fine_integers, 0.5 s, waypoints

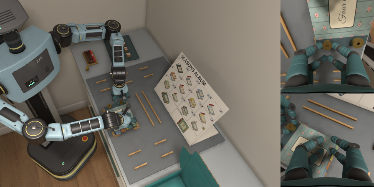R 547 157 74, 6 64 -77, 100 -9 0, 17, tips 19 -16 131, 19 17 131, -19 16 131, -19 -16 131. L 421 245 62, 0 -1 -100, -63 -78 0, 19, tips 19 17 131, 19 -18 131, -19 -7 128, -19 7 128. Base. Camera 903 -374 1132, -30 53 -79, 84 54 4
54680,15729,7362,-19130,-17433,-6976,1655,1866,-1624,13060,1857,1652,13125,-1857,1582,13088,-1857,-1637,13095,42106,24505,6161,29596,-10423,66,1870,1908,1729,13104,1857,-1761,13108,-1857,-660,12771,-1857,681,12765,0,0,0

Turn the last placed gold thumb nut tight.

54675,15739,6722,-19131,-17439,-6944,1689,1866,-1610,13033,1857,1649,13159,-1857,1864,13194,-1857,-1838,13295,42579,24955,6086,27678,-14772,-3,306,1807,804,12795,1957,-342,12600,-1857,-439,12663,-1857,443,12644,4,-3,1
